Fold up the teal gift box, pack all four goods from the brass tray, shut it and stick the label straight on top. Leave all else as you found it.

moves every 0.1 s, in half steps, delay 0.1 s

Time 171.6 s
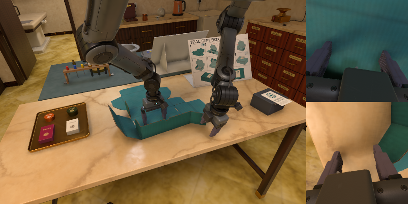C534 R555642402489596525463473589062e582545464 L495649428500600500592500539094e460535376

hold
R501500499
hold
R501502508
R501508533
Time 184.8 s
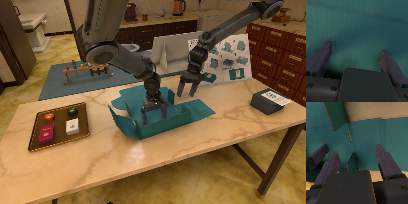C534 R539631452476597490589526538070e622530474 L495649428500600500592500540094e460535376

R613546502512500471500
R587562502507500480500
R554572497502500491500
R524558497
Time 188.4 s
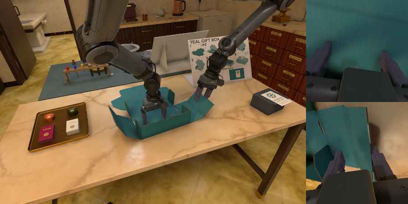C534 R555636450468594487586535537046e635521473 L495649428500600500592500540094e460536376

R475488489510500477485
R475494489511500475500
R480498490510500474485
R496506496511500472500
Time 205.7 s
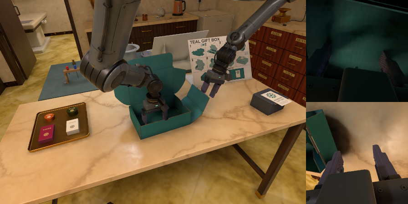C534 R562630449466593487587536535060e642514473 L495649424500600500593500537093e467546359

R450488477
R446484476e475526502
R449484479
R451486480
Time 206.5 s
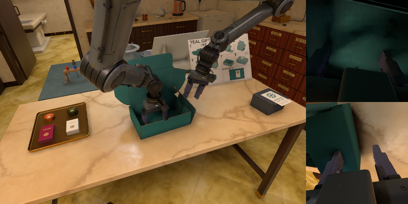C534 R539625440466593487587536534060e631527471 L495649424500600500593500537093e466547358

R453514480
R458516481
R461516484
R461510484
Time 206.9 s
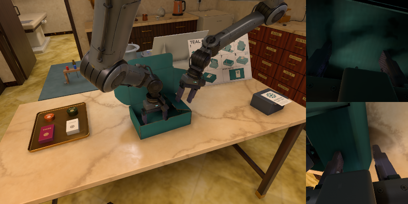C534 R530628437466593487587536534059e624534467 L495649424500600500593500537093e466547358

R477506490
R494504495
hold
hold
R503516497505500483496e466516499
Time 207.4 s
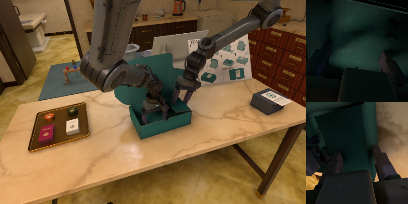C534 R526629435466593487587536534060e620538465 L495649424500600500593500537093e466547358

R501528499512502468492e437530490
R495530503524502476500e447528488
R497534513536502489492e464514495
R494536519541502499500e465502512
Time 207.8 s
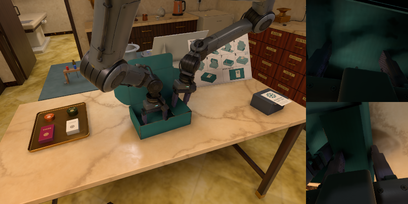C534 R526634436481598497591519536052e611542464 L495649424500600500593500537093e467547359

R489532522543502506500e448496529
R489526528546502509500e424494534
R493522532545504510469
R502514528533504505500
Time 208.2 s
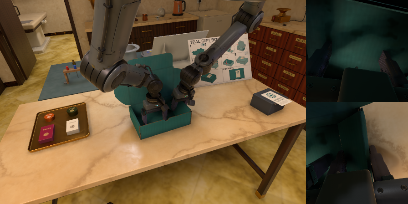C534 R525640440480594529592508539046e600542468 L495649424500600500593500537093e466547359

R501508520517504502500
R502506515510504498500
R505508515508504497490
R505510515505504497490
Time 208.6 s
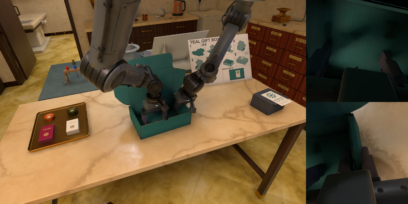C534 R527642443480588544593502538020e591542470 L495649424500600501593500538093e466546359

R502510513504504498492
R502516513504502498500
R501520511
R501526511
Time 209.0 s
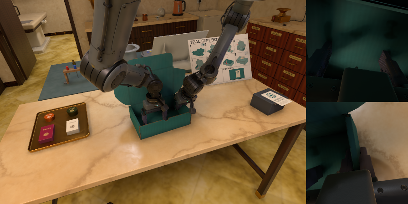C534 R528642444481587546593501536014e590542469 L495649424500600500593500538093e466546359

R501526508
R501524508
R500524506500500500506
R500526506
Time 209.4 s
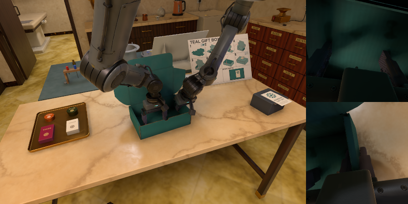C534 R528644445482587546593500536013e589543468 L495649424500600500593500538093e466546359

R500528506
R500530506
R500530506
R501528508
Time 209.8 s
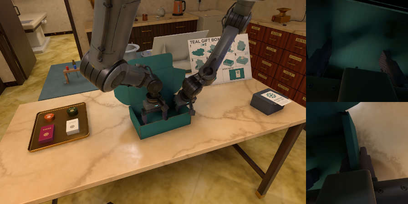C534 R528646444483588545593500536014e591543467 L495649424500600500593500538093e466546358

R501528508
R501528508
hold
hold
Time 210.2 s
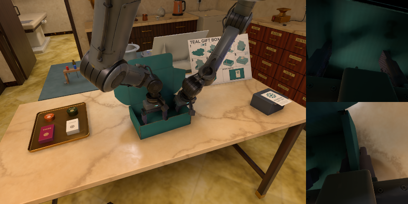C534 R528646444483588544593500536014e591544466 L495649424500600500593500538093e466546358

hold
R501514508 L497484489
R501500508509500502526 L498450490e481496486
R499494510 L499408501
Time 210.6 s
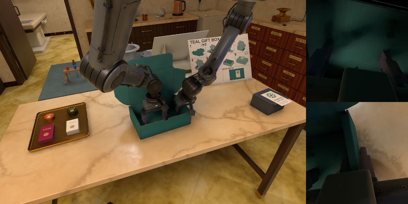C534 R528646444483588543593500536014e592544467 L495648423500600500593500537093e466547357

R498490509 L496386507501502499495
L484398494500498500500e490494491
L472420483499494501500e472482502
R501496496 L460432478500490500500e429454514
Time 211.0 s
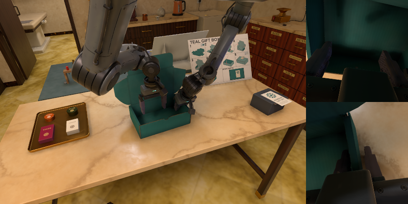C534 R528644446482587546593500536036e590543468 L494626422500600501593499538093e462546354

R505472486 L434448460499482499500e396432496
R510446471500500500530 L407464439497474500500e389422466
R523424456494500498500 L398472428497472500500e398416447
R537414455488500495500 L404474431499472499500e410412442
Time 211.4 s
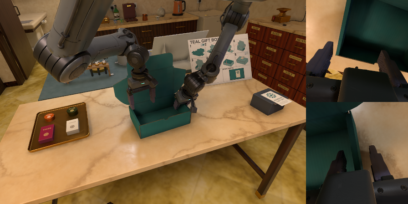C534 R529638442482587547593500536053e589541471 L480615413500600501587500550088e443533351

R543428466480500493500 L425480446500478497500e437430447
R543448476477502490500 L442488457500482500500e466456448
R546456482477500490500 L452492458500484500500
R542458483477500493500 L451494459500486500494
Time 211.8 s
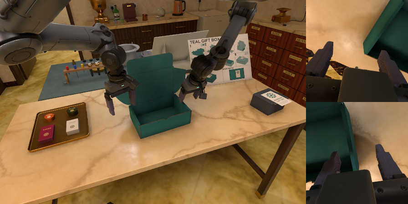C534 R537622434487593534593500536070e602537475 L463610400500600500577500564088e429518339

R535462488480500493500 L457496464500488500500
R531468490483500493500 L464498468499488499500
R529470491484500494500 L467498468500490500500
R528468493484500494500 L465498467500490500500
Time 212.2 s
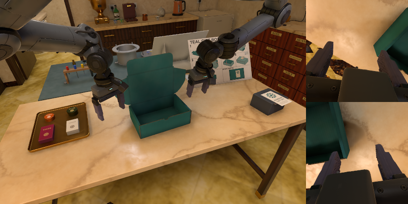C534 R546613431493598519593500536070e628537458 L453608392501600500570499572082e426513328

R532466491484500494500e561500375 L459500458500486500500
R535464488481500494500e547496360 L438502440499480501500
R535466488483502493500 L423504418499474501500
R522480493488502495500 L415504409500472500500
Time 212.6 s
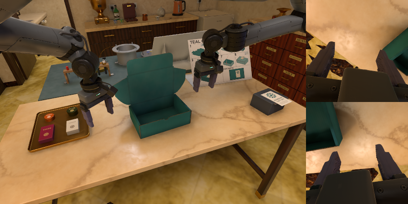C534 R553605429498600505593500537070e643537429 L443608382500600500561500579082e426508317

L415504409501472499500
L414504410500472500500e506448442
L417506410500472500500
L418506411500472500500
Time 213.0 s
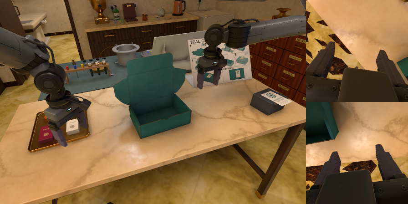C534 R556602428500600499593500536070e644536418 L424609361501600500542500591082e427497301

L423504415500474500500
L437502433500480500500
L458502454499486501500
L482504478
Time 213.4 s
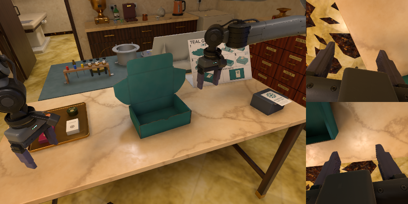C534 R556602428500600500593500536070e644536418 L408610343501600500524500597082e429490293

L495502493
hold
hold
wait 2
R499500501 L500500503
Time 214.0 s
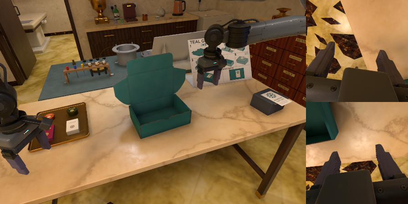C534 R556602428500600500593500536070e644536419 L406610340500600499522500598082e430490292

hold
hold
R500502500
hold
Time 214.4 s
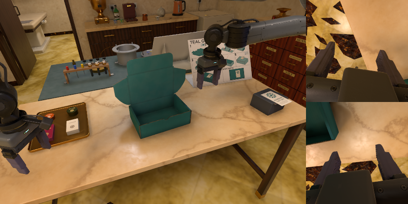C534 R555602428500600500593500536070e644536418 L406610341500600499522500598082e430490292

R500500500
B500500497
B500500489
B500500478
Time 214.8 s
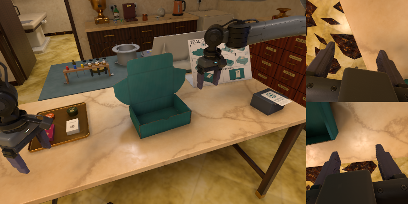C534 R556602428500600500594500535070e644536418 L405610342500600499522500597082e429490293

B500500467
B500501458
B500501449
B500500442
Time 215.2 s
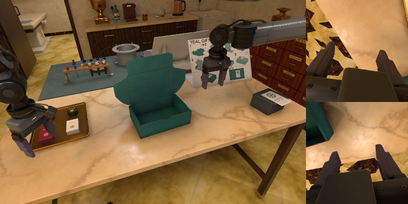C534 R562602427500600500597500525070e648536409 L403610358500600499533500594082e422490305

B500500435
B500501430
B500501426
B500501424
